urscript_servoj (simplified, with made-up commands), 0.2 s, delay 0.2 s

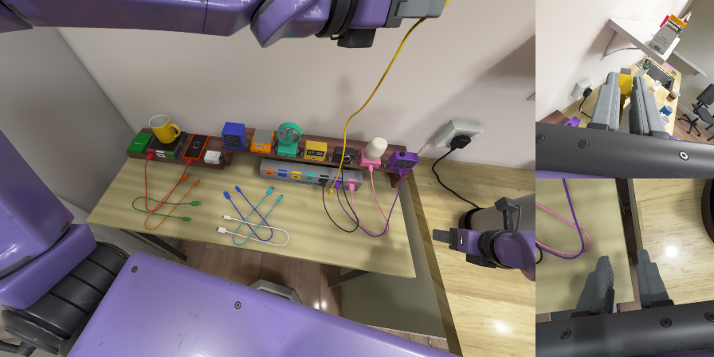R joints 55 109 109 136 59 57 14, 401 -388 147, 43 5 -90, 12 -99 0, 28. L joints 159 25 49 108 104 -11 68, 503 -90 578, 50 -86 -8, -80 -49 33, 16. Torso joints 827. Base. Head 16 57. Camera 117 19 679, 52 15 -84, 28 -96 0
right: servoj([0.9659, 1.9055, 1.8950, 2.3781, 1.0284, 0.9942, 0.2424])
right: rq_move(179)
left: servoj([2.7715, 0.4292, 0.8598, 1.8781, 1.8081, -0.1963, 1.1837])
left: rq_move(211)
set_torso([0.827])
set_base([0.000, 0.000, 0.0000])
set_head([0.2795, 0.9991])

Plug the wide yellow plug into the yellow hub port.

right: servoj([0.9644, 1.9019, 1.8939, 2.3759, 1.0251, 0.9939, 0.2445])
right: rq_move(177)
left: servoj([2.6188, 0.4862, 1.0920, 1.8499, 1.6904, 0.1805, 1.0055])
left: rq_move(252)
set_torso([0.828])
